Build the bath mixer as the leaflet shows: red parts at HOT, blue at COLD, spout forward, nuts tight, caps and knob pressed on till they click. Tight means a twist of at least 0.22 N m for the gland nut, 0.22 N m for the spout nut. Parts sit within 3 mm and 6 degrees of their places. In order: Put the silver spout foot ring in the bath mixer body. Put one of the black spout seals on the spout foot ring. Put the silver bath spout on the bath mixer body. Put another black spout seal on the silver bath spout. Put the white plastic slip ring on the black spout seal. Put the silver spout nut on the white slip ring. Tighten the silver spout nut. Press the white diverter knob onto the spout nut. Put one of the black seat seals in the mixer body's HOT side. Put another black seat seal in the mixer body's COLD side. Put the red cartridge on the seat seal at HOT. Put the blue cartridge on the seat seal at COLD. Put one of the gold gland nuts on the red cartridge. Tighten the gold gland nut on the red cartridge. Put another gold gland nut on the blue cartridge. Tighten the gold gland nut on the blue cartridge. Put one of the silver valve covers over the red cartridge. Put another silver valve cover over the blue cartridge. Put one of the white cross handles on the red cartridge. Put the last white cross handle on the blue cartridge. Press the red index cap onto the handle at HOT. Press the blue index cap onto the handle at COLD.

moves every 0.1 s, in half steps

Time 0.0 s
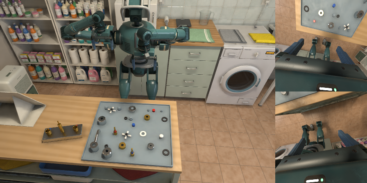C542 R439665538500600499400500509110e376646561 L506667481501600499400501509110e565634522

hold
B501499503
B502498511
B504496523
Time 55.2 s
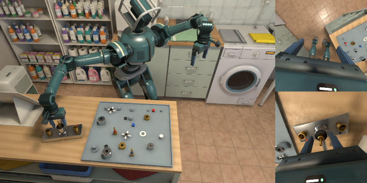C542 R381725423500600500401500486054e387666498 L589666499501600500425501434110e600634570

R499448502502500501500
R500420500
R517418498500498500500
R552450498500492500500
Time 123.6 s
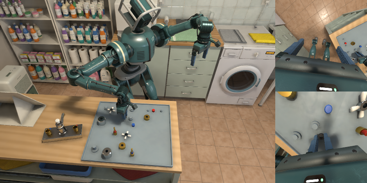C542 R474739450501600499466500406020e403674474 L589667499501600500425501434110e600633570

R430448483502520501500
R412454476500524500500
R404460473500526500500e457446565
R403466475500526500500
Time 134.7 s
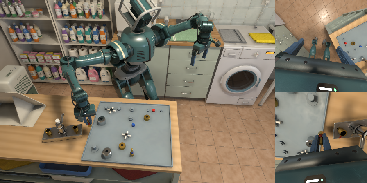C542 R422721424500600500403500475013e391663491 L589666499501600500425501434110e600633570

R397478508499516502500
R400484508499516502500
R418498507500512500500
R453516504500508500500
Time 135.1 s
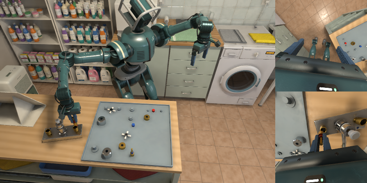C542 R402719425501600499401500485013e388660499 L589666499501600500425501434110e600633570

R482522501
R496514499
R500508500
hold
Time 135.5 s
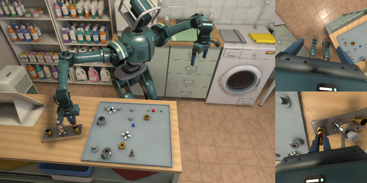C542 R401722425500600499401500486013e388660499 L589667499501600500425501434110e600633570

hold
R500500500
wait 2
R500510497
R500520497502500501500
R500520497
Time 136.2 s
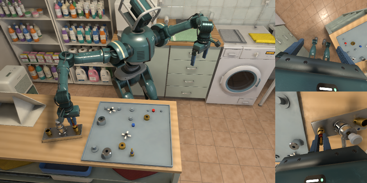C542 R401725425500600500401500486013e388660498 L589666499501600500425501434110e600633570

R500516500
R500518500
R500520500
R500518500
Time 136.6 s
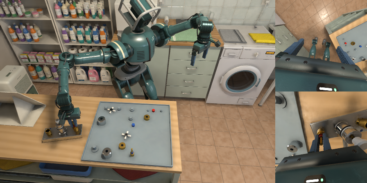C542 R401729425500600500401500486013e388660497 L589667499501600500425501434110e600633570

R500514500
hold
R500504500
hold
hold
R500500500
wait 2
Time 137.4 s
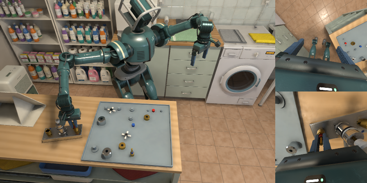C542 R401730425500600500401500486013e388661497 L589667499501600500425501434110e600633570

hold
R500500500500500500521
hold
hold
